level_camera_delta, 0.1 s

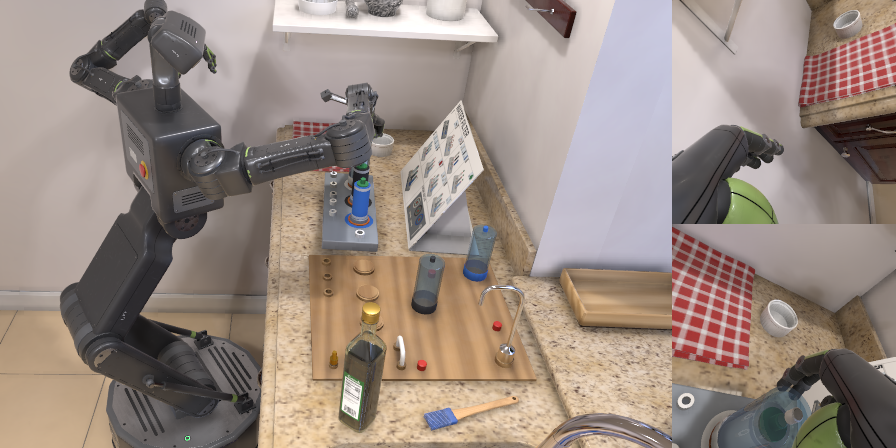R 132 860 1647, 0 100 -1, 38 1 92, 65, tips 15 6 124, 24 87 125, 6 87 126, -10 40 66, -22 39 60. L -388 772 1908, 1 100 0, -83 0 -55, 96, tips 15 12 123, 21 -106 124, 4 -106 125, -13 -107 122, -28 -104 102. Base. Camera 1022, 4 57 82, 100 -7 0

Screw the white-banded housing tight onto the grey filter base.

R500500500500459500499t500500500i500500500m500500500r500500500l501500499 L500500500 B500500500
